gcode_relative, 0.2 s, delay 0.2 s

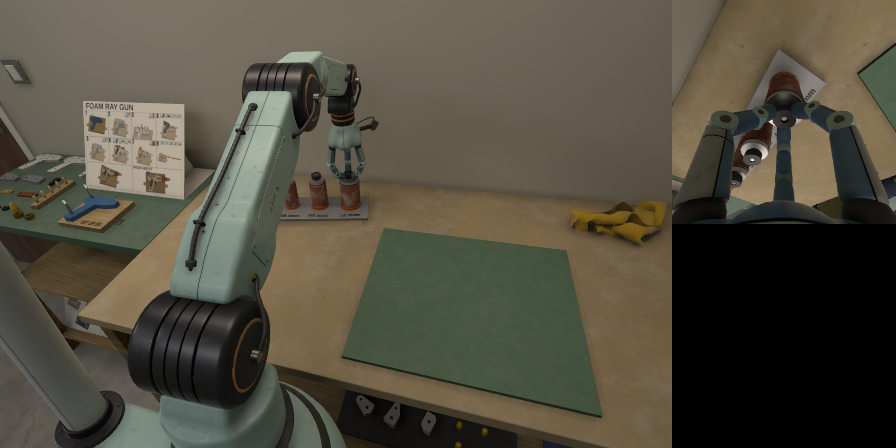R 660 37 122, 1 -1 -100, -97 -25 0, 21, tips 0 -18 146, 17 9 146, -16 9 146. Base. Camera -204 -253 664, 73 29 -62, 30 -95 -9

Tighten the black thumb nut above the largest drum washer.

G91 G1 X0.3 Y0.1 Z-0.5 A0.0 B0.1 C3.6 S22.1
M100 (thumb) 0.0 -10.1 3.5
M100 (index) 12.6 5.9 5.2
M100 (middle) -11.9 7.1 5.2
